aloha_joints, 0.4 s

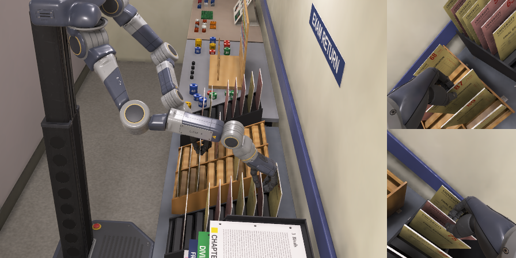R joints 42 57 -61 41 59 -45 -17, 666 -381 1034, 0 1 -100, 99 10 0, 4, tips 15 36 124, 21 55 125, 4 56 125, -13 57 122, -28 59 109. L joints -5 42 -84 68 5 -69 76, 452 -102 963, 0 6 -100, -99 17 1, 0, tips 15 -41 125, 21 -55 126, 4 -53 125, -12 -50 121, -28 -52 110. Torso joints 824. Base. Camera 471 -1627 2014, -3 85 -53, 100 5 3
[-0.090, 0.730, -1.458, 1.193, 0.093, -1.204, 1.329, 0.00, 0.015, -0.041, 0.125, 0.021, -0.055, 0.126, 0.004, -0.053, 0.125, -0.012, -0.050, 0.121, -0.028, -0.052, 0.110, 0.730, 0.998, -1.070, 0.710, 1.029, -0.791, -0.301, 0.04, 0.015, 0.036, 0.124, 0.021, 0.055, 0.125, 0.004, 0.056, 0.125, -0.013, 0.057, 0.122, -0.028, 0.059, 0.109, 0.824, 0.000, 0.000, 0.000]

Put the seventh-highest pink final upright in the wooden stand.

[-0.005, 0.658, -1.492, 1.162, 0.021, -1.059, 1.352, 0.00, 0.014, -0.051, 0.121, 0.020, -0.048, 0.123, 0.004, -0.052, 0.124, -0.012, -0.048, 0.121, -0.028, -0.052, 0.109, 0.729, 0.999, -1.069, 0.706, 1.031, -0.790, -0.304, 0.00, 0.016, 0.041, 0.123, 0.021, 0.050, 0.125, 0.004, 0.053, 0.124, -0.013, 0.049, 0.122, -0.028, 0.052, 0.109, 0.824, 0.000, 0.000, 0.000]
